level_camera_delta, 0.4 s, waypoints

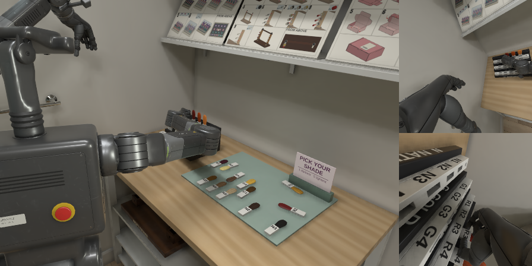R -12 525 1378, 79 33 52, -56 2 83, 11, tips 17 29 107, 18 64 108, 6 45 63, -10 42 56, -22 41 51. L -422 142 1095, 1 100 8, -20 8 -98, 96, tips 15 12 123, 21 -106 124, 4 -106 125, -13 -107 122, -28 -104 102. Base. Camera 650, 1 39 92, 100 -3 0

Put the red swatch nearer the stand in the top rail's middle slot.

R498500498500500500506t500496500i500505500m500500503r500499502l501499501 L500500500500500500500 B500500500
